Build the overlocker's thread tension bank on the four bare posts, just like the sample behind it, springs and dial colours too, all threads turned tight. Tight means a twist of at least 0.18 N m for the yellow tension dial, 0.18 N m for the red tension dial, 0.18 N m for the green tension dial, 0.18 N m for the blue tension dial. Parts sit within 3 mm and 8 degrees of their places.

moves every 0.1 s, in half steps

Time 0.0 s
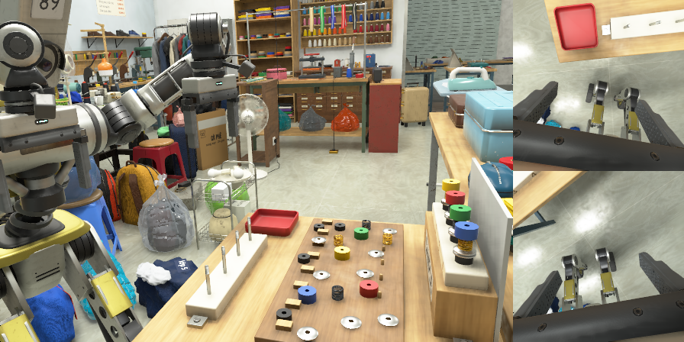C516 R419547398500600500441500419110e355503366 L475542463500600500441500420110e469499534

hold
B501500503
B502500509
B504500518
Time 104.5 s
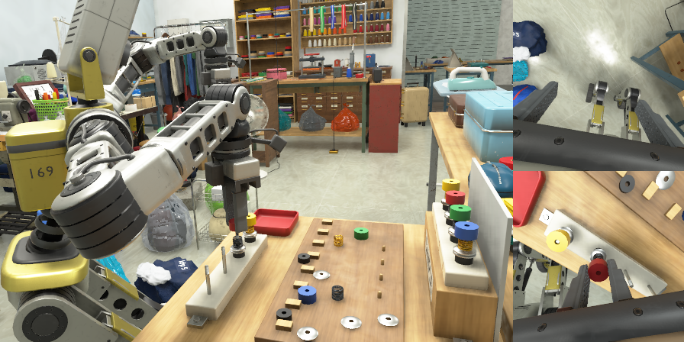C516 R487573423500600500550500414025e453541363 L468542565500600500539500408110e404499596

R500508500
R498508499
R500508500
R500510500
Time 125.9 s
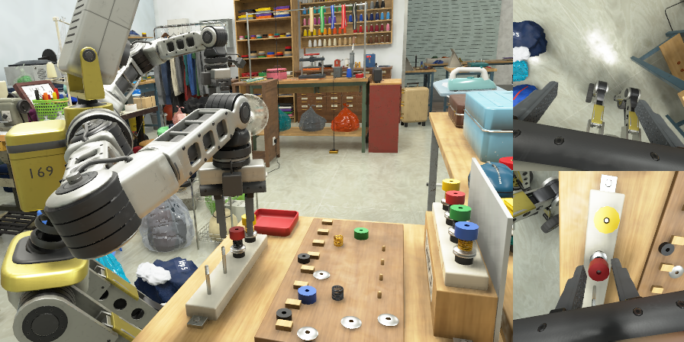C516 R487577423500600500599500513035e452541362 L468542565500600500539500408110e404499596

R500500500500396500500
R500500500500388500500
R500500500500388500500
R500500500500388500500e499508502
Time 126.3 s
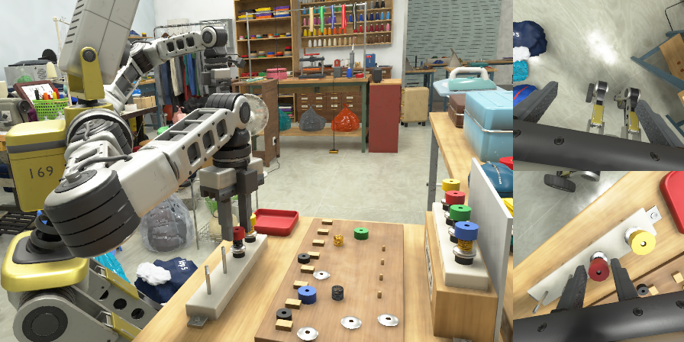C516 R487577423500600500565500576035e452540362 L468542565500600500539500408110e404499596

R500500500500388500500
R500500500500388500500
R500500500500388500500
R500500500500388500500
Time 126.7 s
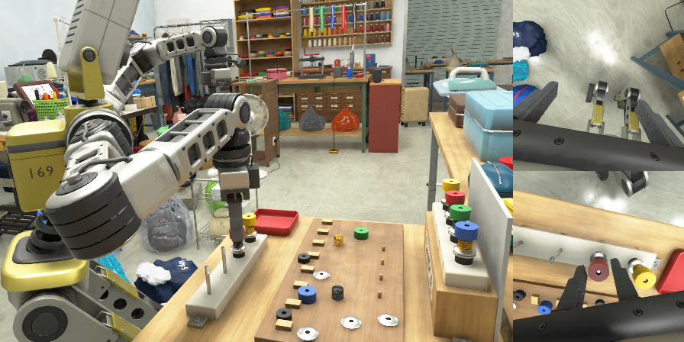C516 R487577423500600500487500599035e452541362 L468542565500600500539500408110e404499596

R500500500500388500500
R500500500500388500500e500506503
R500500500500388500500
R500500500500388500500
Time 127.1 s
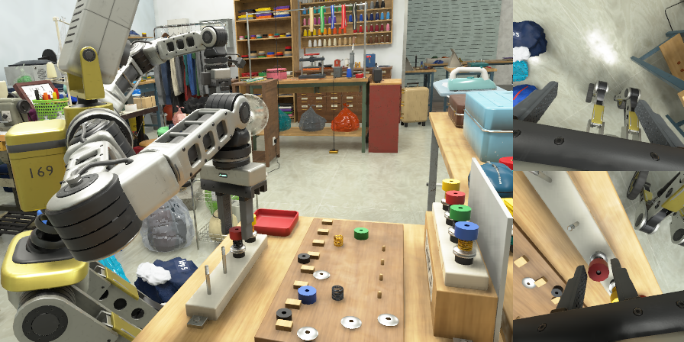C516 R487577423500600500412500548035e452541362 L468542565500600500539500408110e404499596

R500500500500388500500
R500500500500388500500
R500500500500390500500
R500500500500388500500e502506504
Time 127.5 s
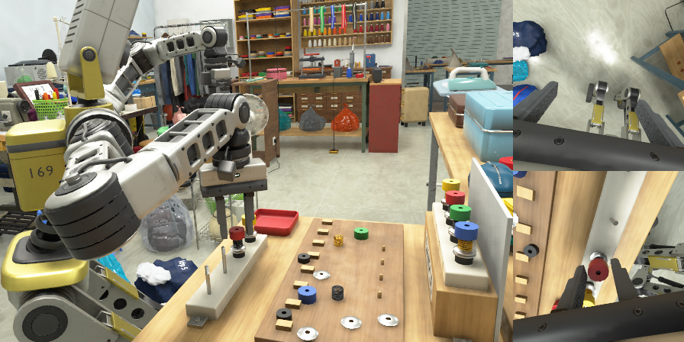C516 R487577423500600500405500467035e451541362 L468542565500600500539500408110e404499596

R500500500500388500500
R500500500500388500500
R500500500499388502500
R500500500500388500500
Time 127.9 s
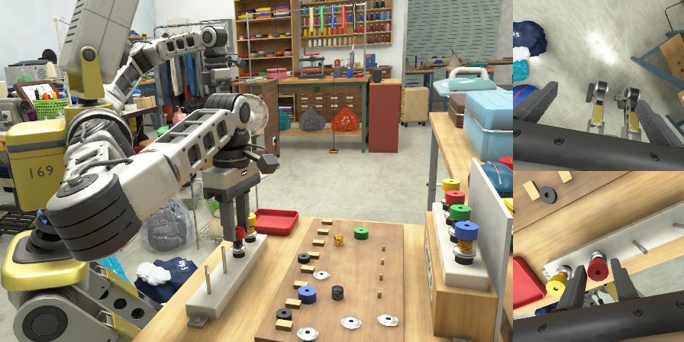C516 R487577423500600500452500412035e452541362 L468542565500600500539500408110e404499596

R500500500500388500500
R500500500500388500500e502506501
R500500500500388500500
R500500500500404500465
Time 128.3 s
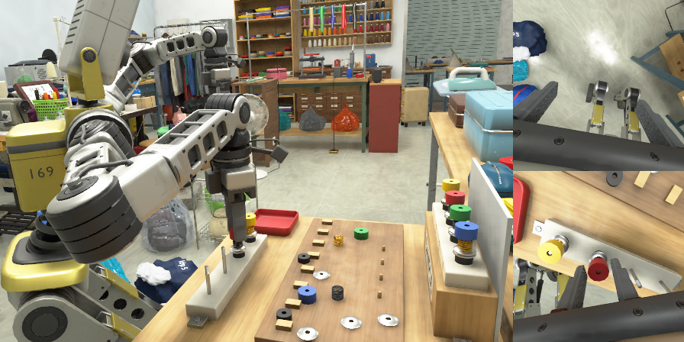C516 R487577423500600500542500409035e452542362 L468542565500600500540500408110e404500596

R500500500500482500500
R500500500500564500500
R500500500500604500500
R500500500500612500500
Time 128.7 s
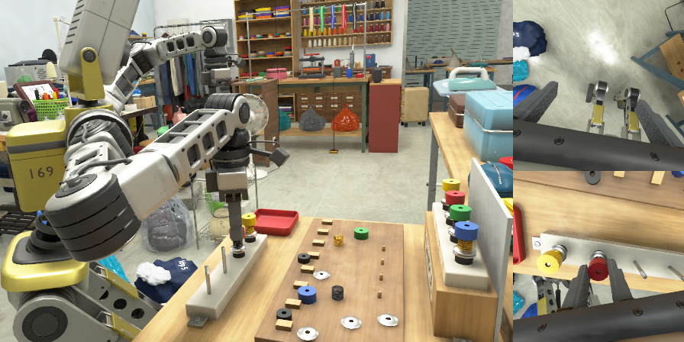C516 R487577423500600500498500400026e451541362 L468542565500600500539500408110e404500596

R501500498500612500500e502504504
R501500498500612500500
R501500498500612500500
R501500498500612500500
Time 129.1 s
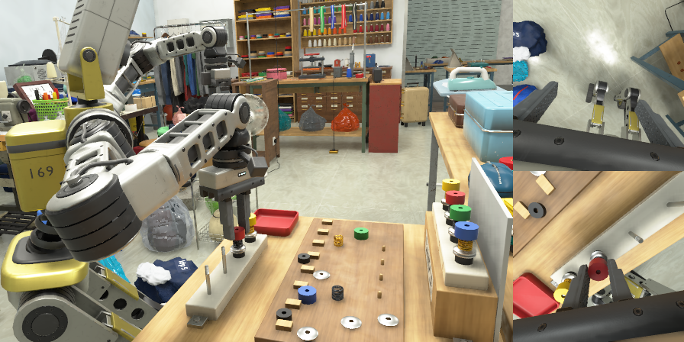C516 R487577423500600500425500434026e452542362 L468542565500600500539500408110e404499596

R501500498500612500500
R500500497500612500500
R500498497500614500500e500504503
R500498497500614500500
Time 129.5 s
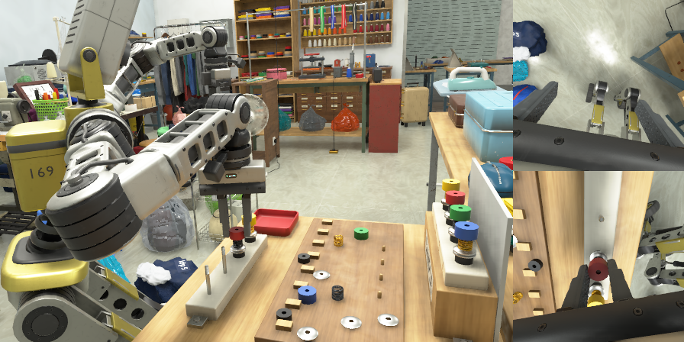C516 R487577423500600500401500513026e452541362 L468542565500600500539500408110e404499596

R500498497500612500500
R500498497500612500500
R500498497500612500500
R498498499500612500500
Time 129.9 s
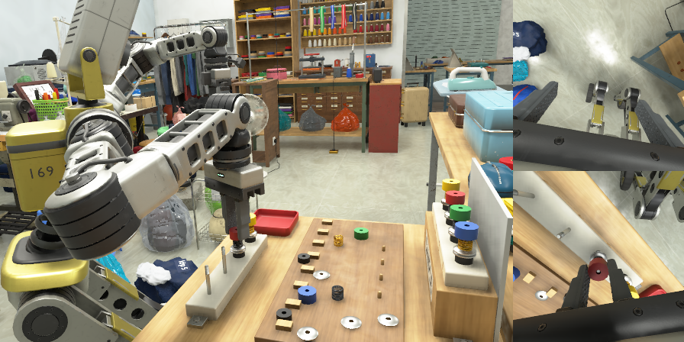C516 R487577423500600500435500576026e451541362 L468542565500600500539500408110e404499596

R498498499499612502500e502504501
R498498499499612502500
R498498499500612500500
R498498499500612500500
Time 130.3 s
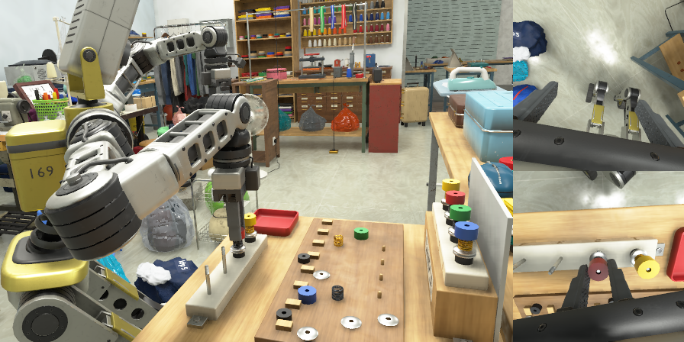C516 R487577423501600500523500597026e452541362 L468542565500600500539500408110e404499596

R498498499500612500500
R498498499502612501500
R498498499502612501500e499504502
R498498499500612500500
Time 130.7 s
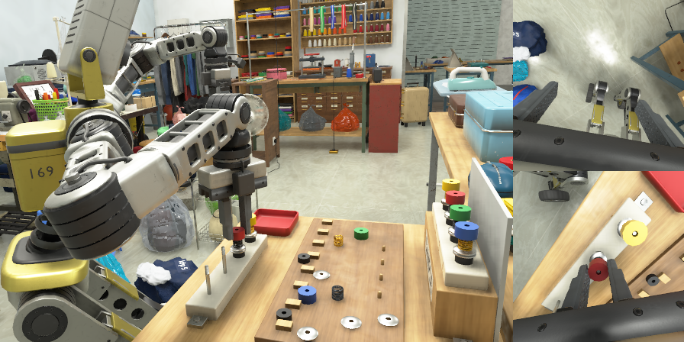C516 R487577423500600500587500549025e451541362 L468542565500600500540500408110e404500596

R500498500500612500500
R498498499500608500500
R498500499500570500500
hold
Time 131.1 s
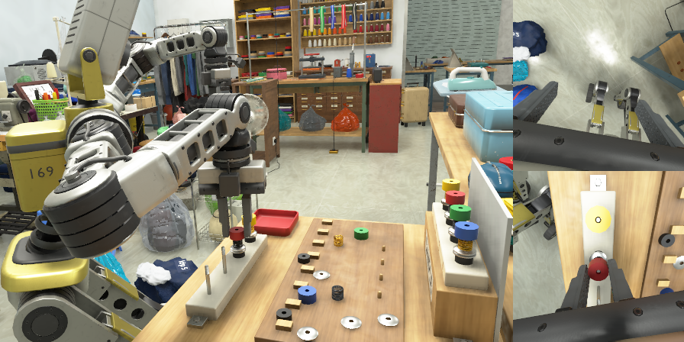C516 R487577423500600500600500492027e451540362 L468542565500600500539500408110e404500596

R500500500
hold
R500500500500494500510
R500500500500460500509
R500500500500420500500
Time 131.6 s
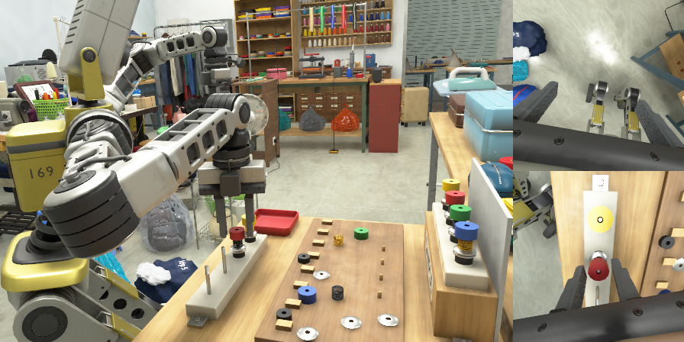C516 R487577423500600500600500502035e451540362 L468542565500600500539500408110e404500596

R500500500500402500500e502506501
R500500500500400500500 Le498494499
R500500500500400500500e500502503
R500500500500400500500
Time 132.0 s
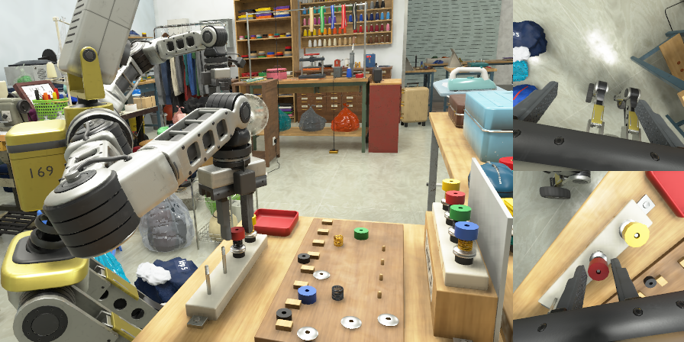C516 R487577423500600500578500562035e451540362 L468542565500600500539500408110e404499596

R500500500500400500500
R500500500500414500465
R500500500500488500500
R500500500500566500500e502504504
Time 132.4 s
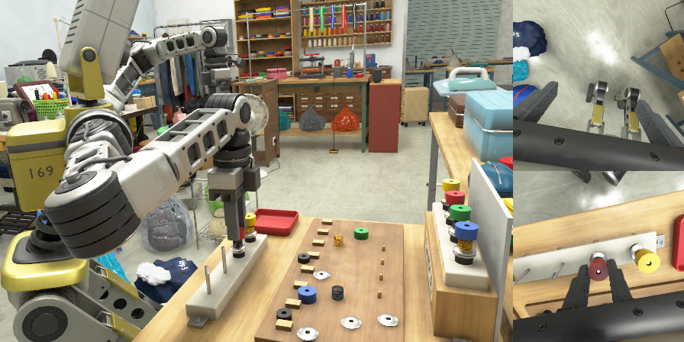C516 R487577423500600500532500595026e451540362 L468542565500600500539500408110e404499596

R501500498500606500500
R501500498500614500500
R498500499500614500500
R500500500500606500500
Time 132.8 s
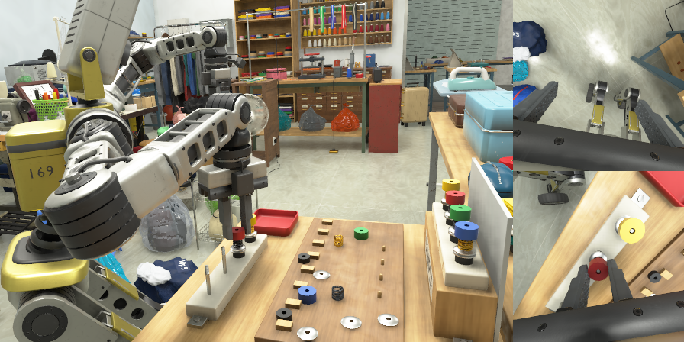C516 R487577422500600500585500552026e451541362 L468542565500600500539500408110e404499596

R500500500500568500500
hold
R500500500500506500500
hold
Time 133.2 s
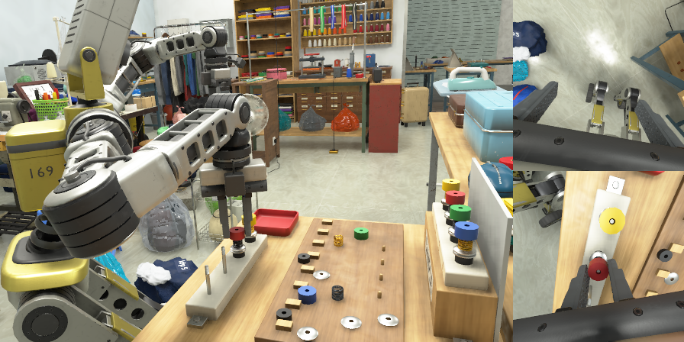C516 R487577423500600500599500516027e451540362 L468542565500600500539500408110e404499596

R500500500500508500500
R500500500500540500500
R500500500500570500500e502506504
R500500500500554500500
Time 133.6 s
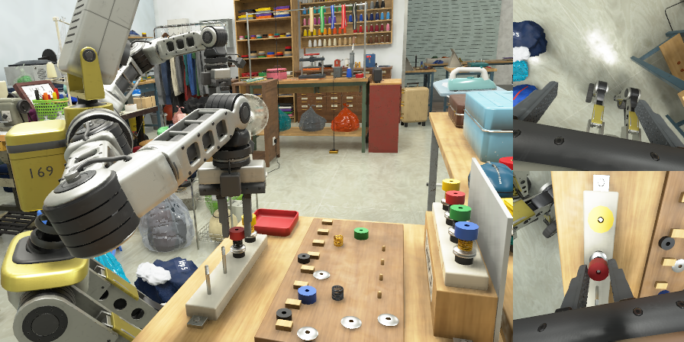C516 R487577423500600500600500496027e452541362 L468542565500600500539500408110e404499596

hold
hold
hold
R500500500500500500510
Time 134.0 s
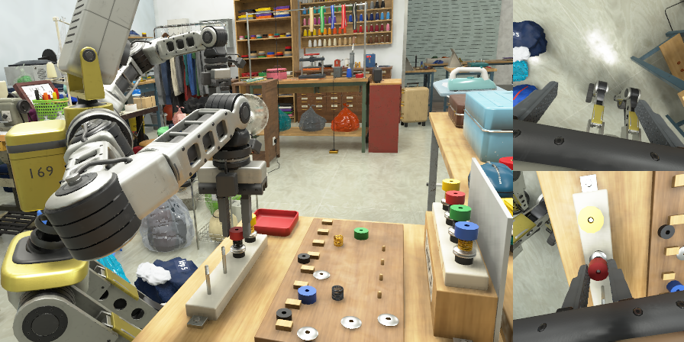C516 R487577422500600500598500480025e452541362 L468542565500600500539500408110e404499596

hold
hold
hold
R500490500500488500500
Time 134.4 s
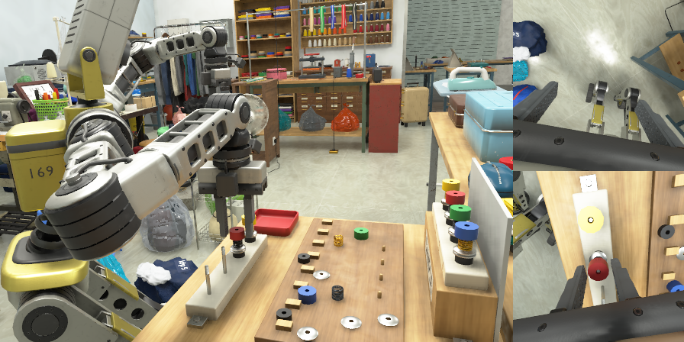C516 R487577422500600500598500480035e452541362 L468542565500600500539500408110e404499596

R503474500500470500500
R516468500500446500496
R534472497500422500500
R548482496500408500500
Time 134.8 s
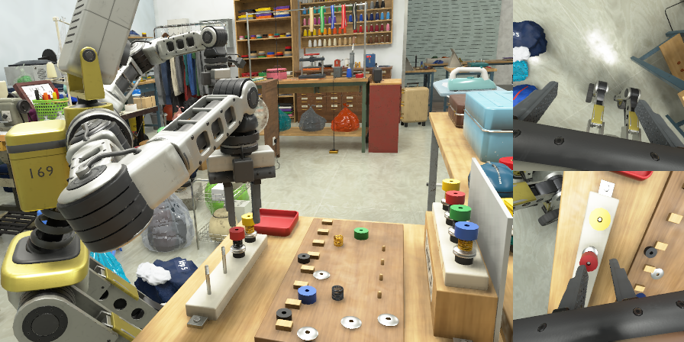C516 R492571422500600500596500527031e455539364 L468542565500600500539500408110e404499596

R548490496500404500500
R545496496500402500500
R545498496500402500500
R544502498498404499500
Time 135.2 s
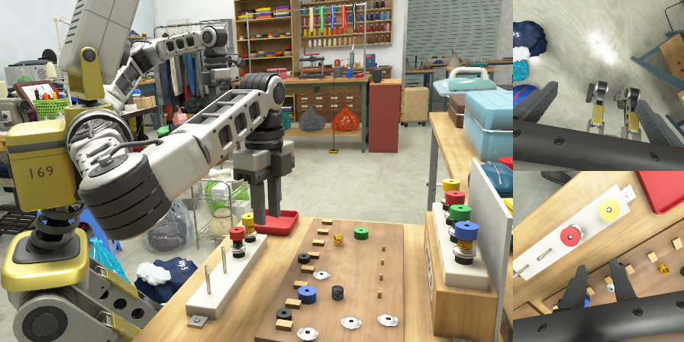C516 R502570421499600500554500584031e460537366 L468542565500600500539500408110e404499596

R542504496500404497500
R542508496501404498500
R542512496500402500500
R539524497500402500500
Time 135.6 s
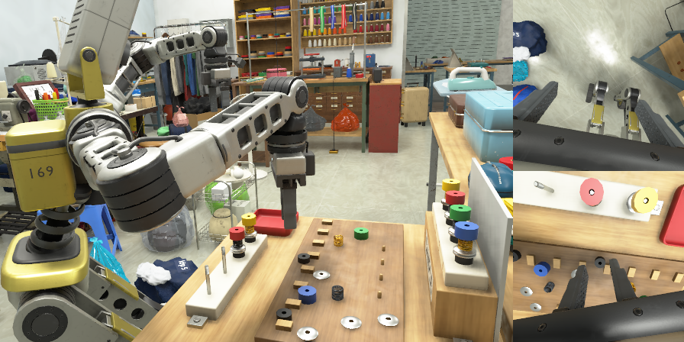C516 R511572421500600500485500599031e465536368 L468542565500600500539500408110e404499596

R537536497501404498500
R528540498500416497500
R514538499498438499500
R506528500500462500500
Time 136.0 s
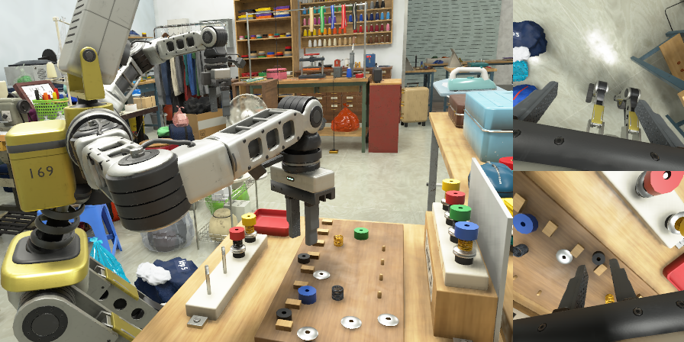C516 R516580420500600500435500576031e466536369 L468542565500600500539500408110e404499596

R503518500500484500500
R500508500500496500500
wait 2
R500500500
hold
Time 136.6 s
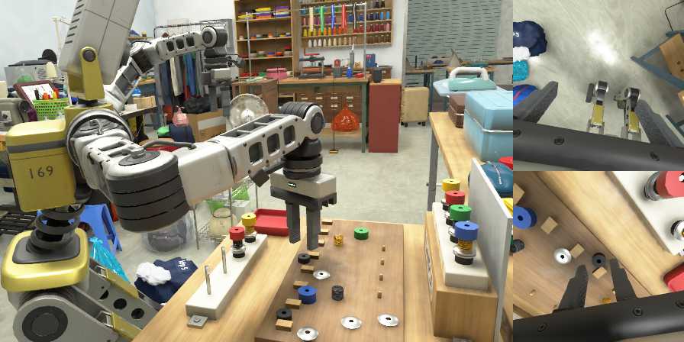C516 R516582420500600500432500574031e466537369 L468542565500600500539500408110e404499596

R500508500
R500524500
R500532500
R498530499
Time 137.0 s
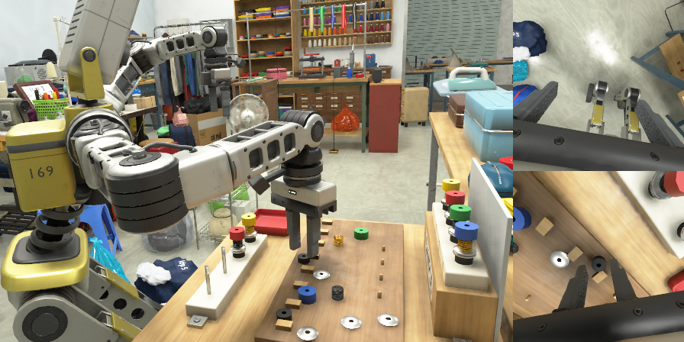C516 R516586420500600500432500574031e466537369 L468542565500600500539500408110e404499596

R498522499
R500514500
R500506500500500500468
hold
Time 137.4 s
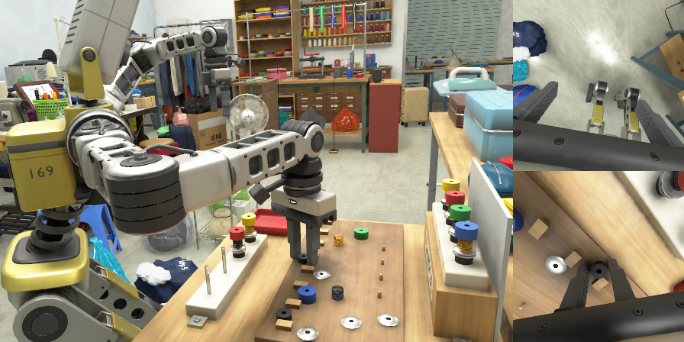C516 R516589420500600500432500574029e466538369 L468542565500600500539500408110e404499596

hold
hold
R500490500
R500472500
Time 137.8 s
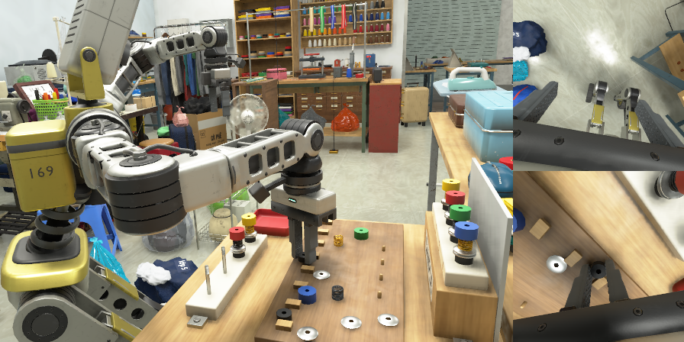C516 R516588420500600500432500574020e466538369 L468542565500600500539500408110e404499596

R494452500500480500500
R485432496500446500500
R472432490500420500500
R462446486500408500500
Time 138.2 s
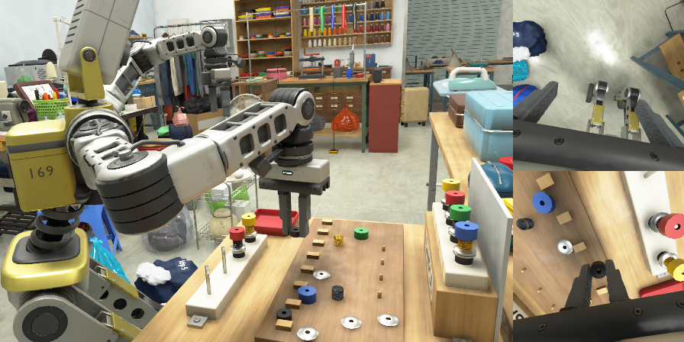C516 R513576419500600500411500546020e464537368 L468542565500600500539500408110e404499596

R456464484500406500500
R453478481499404502500
R451488480499404502500
R449496480499404502500
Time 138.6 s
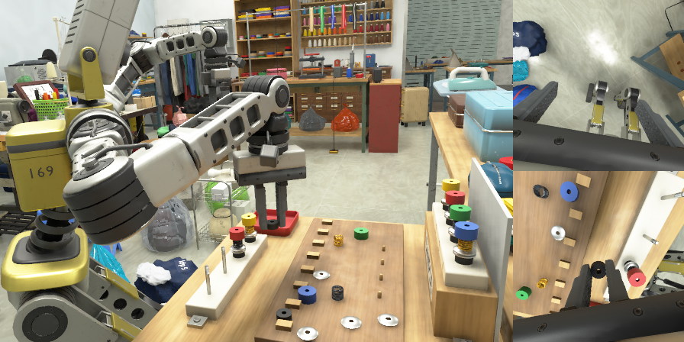C516 R501570415501600500405500468020e457537364 L468542565500600500539500408110e404499596

R447500479500404500500e452518483 Le500500500
R444500479502404501500
R442502479502408501500
R440504478499416502500e435504484
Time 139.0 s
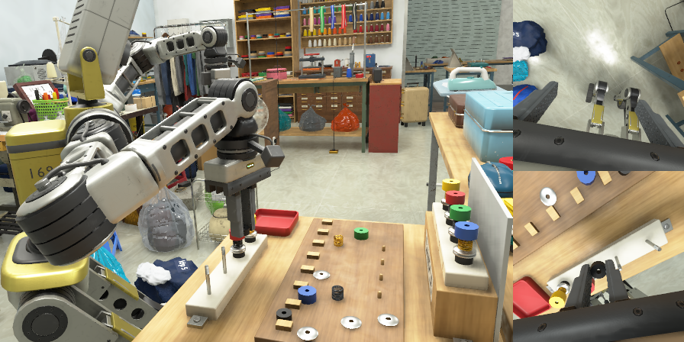C516 R489570410501600500448501414020e445541361 L468542565500600500539500408110e404499596

R449508480499436502500e437490488
R465512486499464502500e451490493
R481512492500486500500e470496498
R493510496e484496500
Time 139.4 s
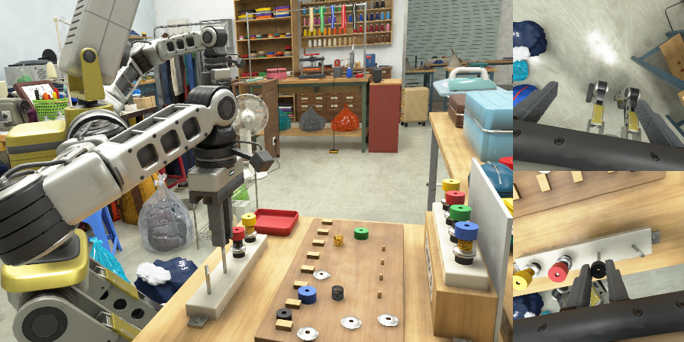C516 R482573407500600500470500405020e434540359 L468542565500600500539500408110e404499596

R498506499e488490498
Re496494499
hold
hold
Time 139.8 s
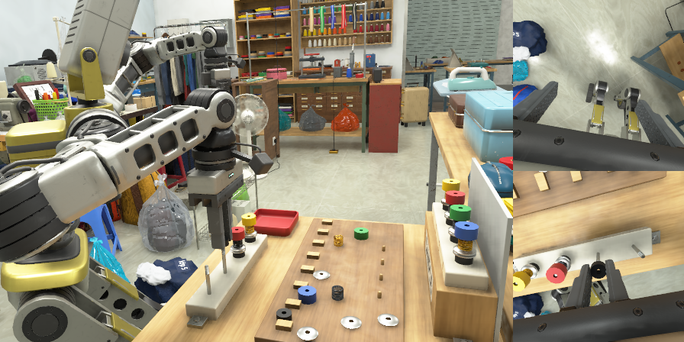C516 R482573407500600500470500405020e432539359 L468542565500600500540500408110e404499596

hold
R502504501
R502510501e497492497
R500514500e493488502
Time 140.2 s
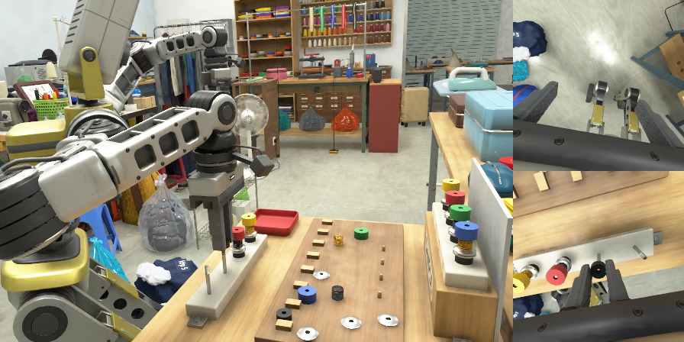C516 R482575407500600500470500405020e432538359 L468542565500600500539500408110e404499596

R500514500e490488499
R501514498e490490499
R501514498e494494500
R500512500e497500500
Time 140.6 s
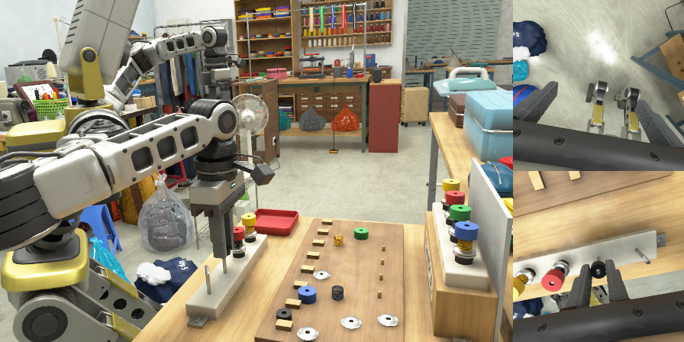C516 R482578407500600500470500405020e431536359 L468542565500600500540500408110e404499596

R500508500
R500504500
hold
hold
R500512500
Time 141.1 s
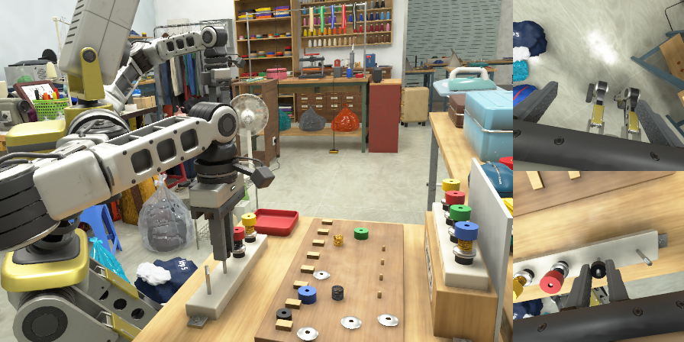C516 R482579407500600500470500405020e430536359 L468542565500600500539500408110e404499596

R500522500
R500530500
R500530500
R500522500
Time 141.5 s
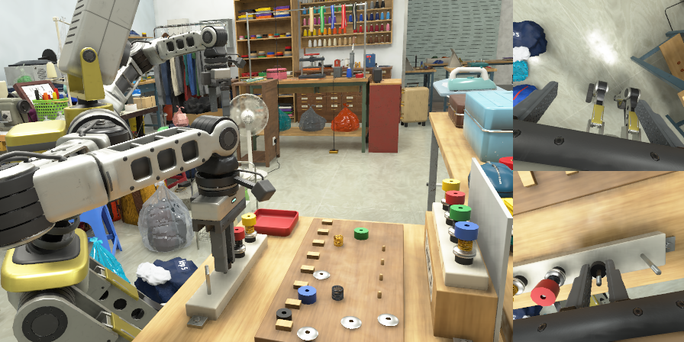C516 R482584407500600500470500405020e429536359 L468542565500600500539500408110e404499596

R500514500500500500510
hold
R500502500
hold
R500498500
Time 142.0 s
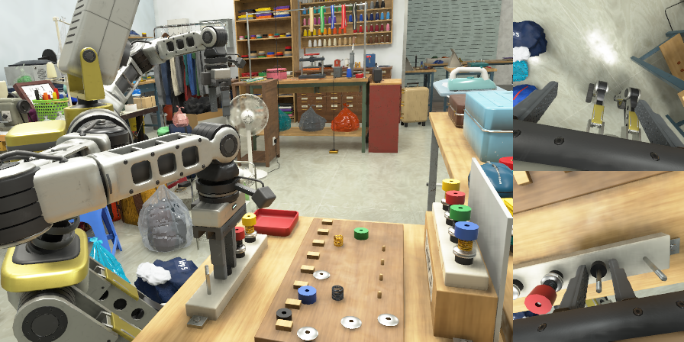C516 R482586407500600500470500405030e429535359 L468542565500600500539500408110e404499596

R500482500
R500462500
R506438500
R516424500500500500507
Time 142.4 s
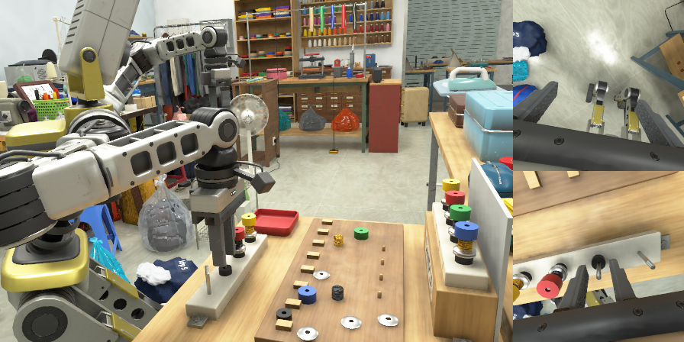C516 R483578407500600500470500405030e430536359 L468542565500600500539500408110e404499596

R550440500
R581468500
R599490500
R602498500
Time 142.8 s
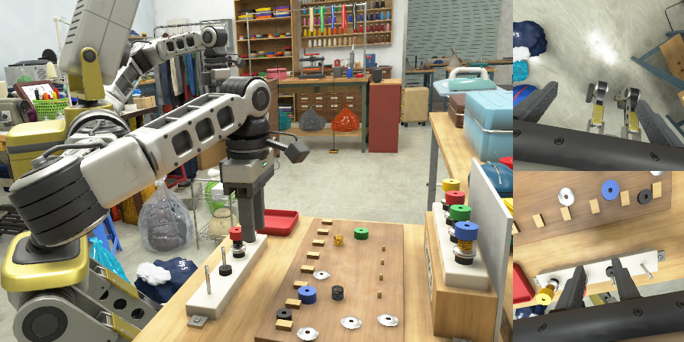C516 R498570407500600500470500405037e446535361 L468542565500600500539500408110e404499596

R601506499
R595516499
R579536499
R561550499
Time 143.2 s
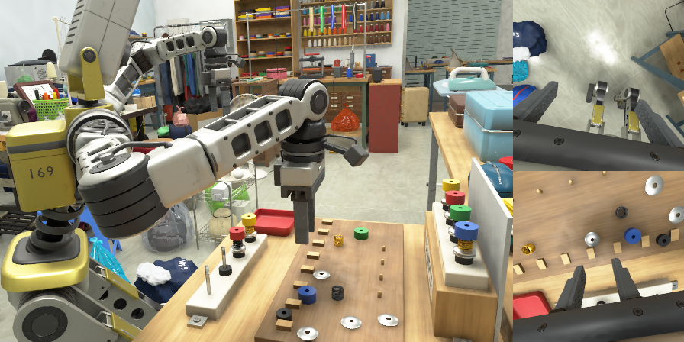C516 R516572407500600500470500405037e461537366 L468542565500600500539500408110e404499596

R535548498
R513536500
R501522498
R500512500
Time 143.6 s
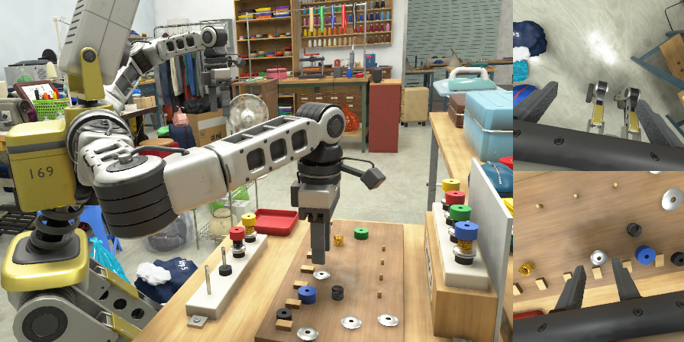C516 R522581407500600500470500405037e463538367 L468542565500600500539500408110e404499596

R500506500
hold
hold
hold
R500516500
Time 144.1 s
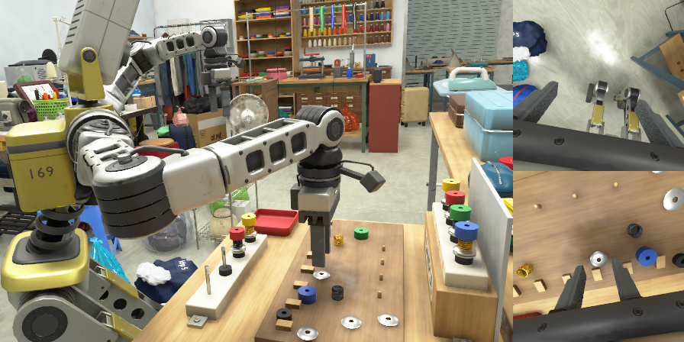C516 R522582407500600500470500405037e463538367 L468542565500600500539500408110e404499596

R498530499
R500534497
R500528500
R500518500
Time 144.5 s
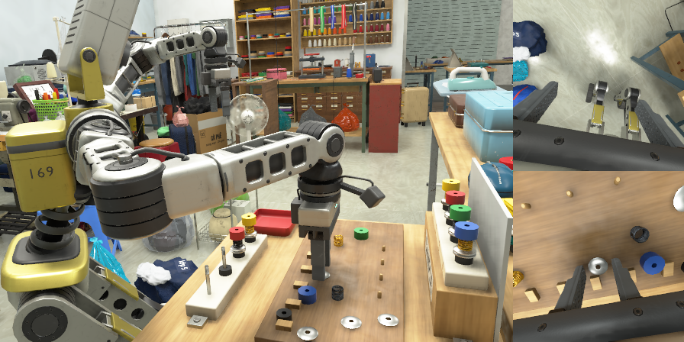C516 R522588407500600500470500405037e462538367 L468542565500600500539500408110e404499596

R500508500
hold
hold
R500500500500500500462
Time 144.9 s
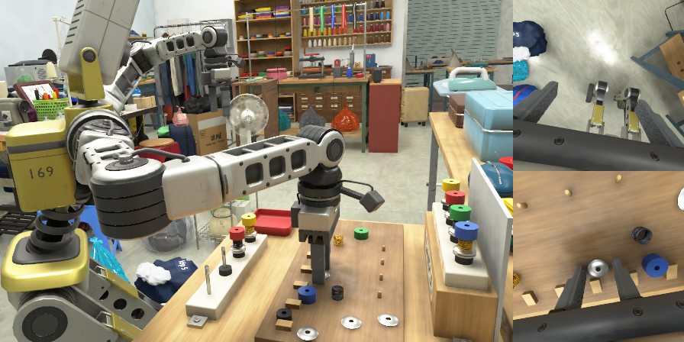C516 R522590407500600500470500405037e462538367 L468542565500600500539500408110e404499596

hold
hold
hold
R500496500
